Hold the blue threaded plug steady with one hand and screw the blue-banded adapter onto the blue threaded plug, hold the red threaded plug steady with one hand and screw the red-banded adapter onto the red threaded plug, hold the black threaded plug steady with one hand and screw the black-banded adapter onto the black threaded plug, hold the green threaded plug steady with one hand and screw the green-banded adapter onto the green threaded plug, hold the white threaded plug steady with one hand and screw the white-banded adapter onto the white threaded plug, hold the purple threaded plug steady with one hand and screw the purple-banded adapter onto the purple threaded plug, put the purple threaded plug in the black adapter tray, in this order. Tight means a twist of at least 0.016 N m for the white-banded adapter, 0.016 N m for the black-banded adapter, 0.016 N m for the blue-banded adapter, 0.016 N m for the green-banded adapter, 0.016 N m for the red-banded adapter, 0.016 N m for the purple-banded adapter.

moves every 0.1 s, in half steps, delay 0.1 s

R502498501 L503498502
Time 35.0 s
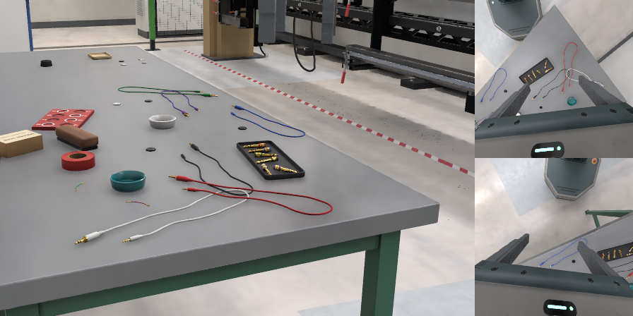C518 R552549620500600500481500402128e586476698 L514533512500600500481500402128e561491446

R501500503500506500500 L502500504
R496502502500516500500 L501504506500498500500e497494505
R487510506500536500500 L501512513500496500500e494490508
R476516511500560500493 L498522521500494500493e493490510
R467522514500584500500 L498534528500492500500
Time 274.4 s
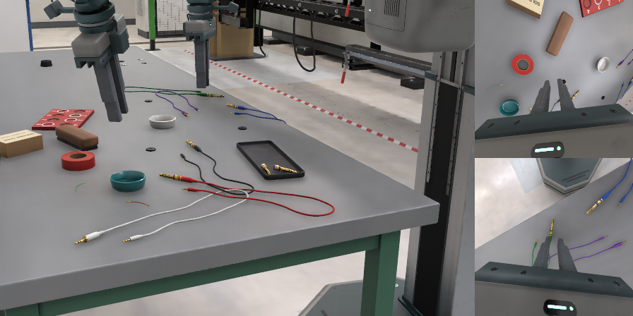C518 R478586669502600499479500402020e502514752 L444575541511597523516476596020e521504509

R552466364500460500500 L487518403463402502500
R554482356499448502500 L490516414468414505500
R557490353499438502500 L493510435477434506500
R556494354499432502500 L497506457484456506500
R556496354500432500500 L500502478491476503500
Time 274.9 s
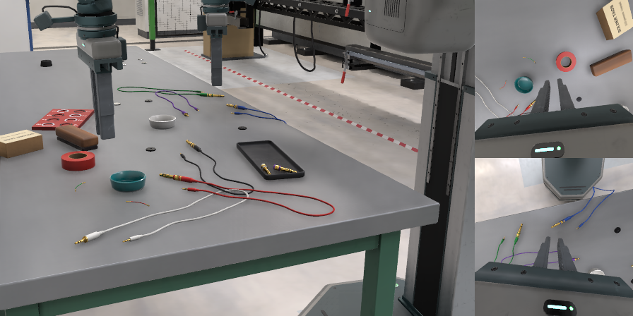C518 R489580641501600500512500401020e487512729 L442579523501600503455498589020e524500504

R556496354498432499500e449500342
R557498353497432501500
R556496354497432501497
R556496354497432501500 L504498501
R556496354499432502500
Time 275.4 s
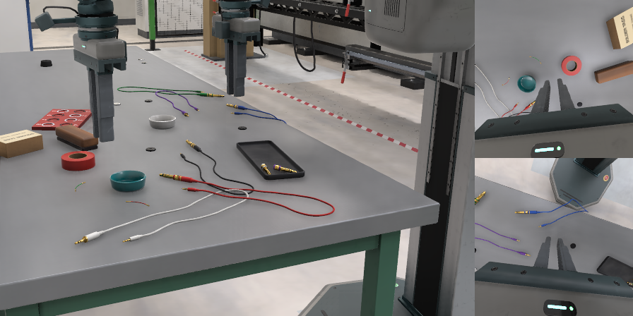C518 R502580607501600500562499422017e476512688 L441579521500600500449500586020e524499503

R556496354499432502500
R556496354499432502500
R554496356497432501500
R553496358497432501500
R550496367497438501500
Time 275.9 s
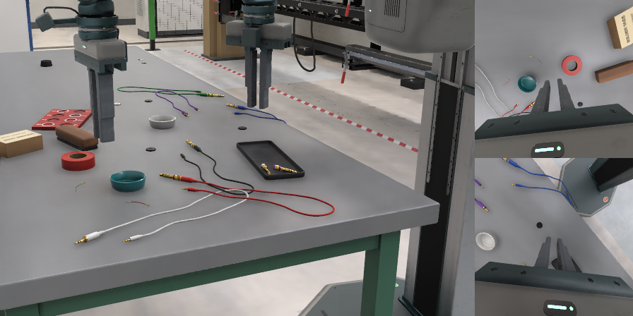C518 R512580580501600501590500457017e478512660 L442579521500600500449500586020e524499503

R544496383497444501500
R534498412497458501500
R521498442497472501500
R512498472497486501500
hold
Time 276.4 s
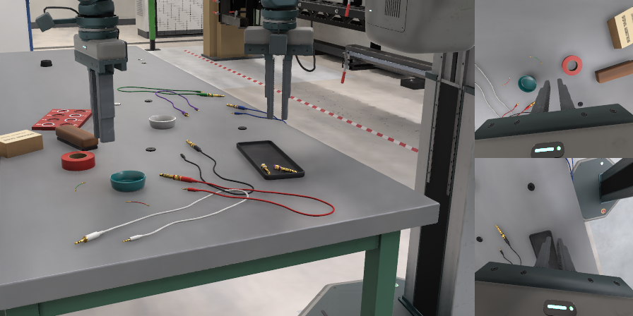C518 R520580559501600501599499489017e485511637 L442579521500600500449500586020e524499503

hold
hold
R502498501499500502500
hold
hold
hold
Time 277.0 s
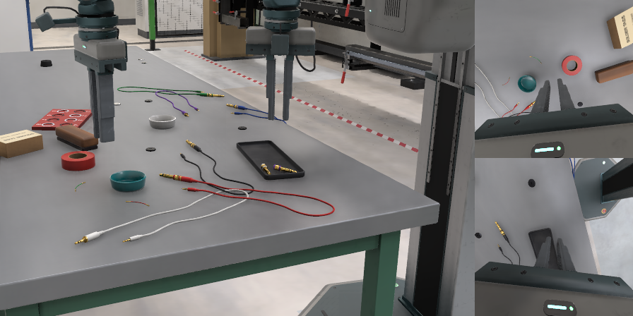C518 R520579558500600500600500491017e486511635 L442579521500600500449500586020e524499503

hold
R501498506 L501498506
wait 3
R501498503
hold
hold
L502496504 B502500503
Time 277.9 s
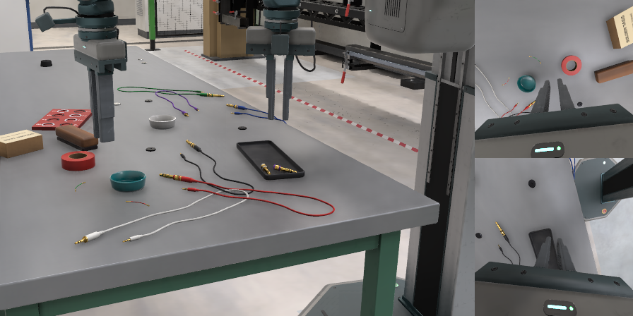C518 R520579558500600500600500491017e486511636 L441580521500600500449500586020e524499504

B509500512
B520500527
B531500541
B539500552
B544501559
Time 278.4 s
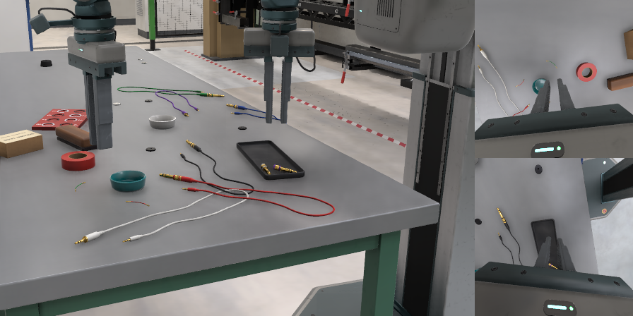C518 R518579548500600500600500499017e479511625 L443579505500600500442500582020e526500496

B547502563
B546502562
B541501556
B533500546
L503494507 B524500534
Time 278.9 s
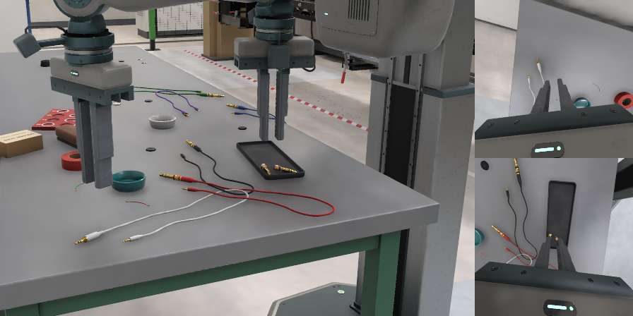C518 R515580520500600500598500521017e459511584 L451580461500600501425500567020e536499470

B513500519
hold
hold
hold
hold
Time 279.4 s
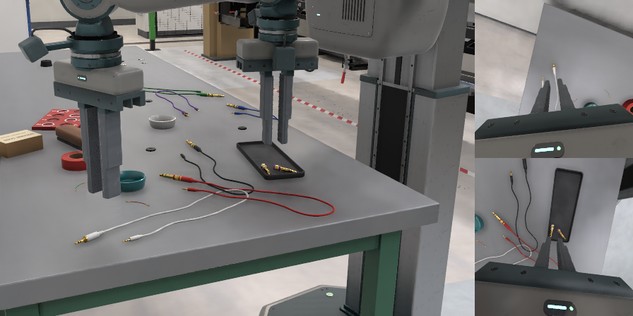C518 R516579517500600500597500525017e457511578 L454579456500600500423500564020e538499466

hold
hold
hold
hold
hold
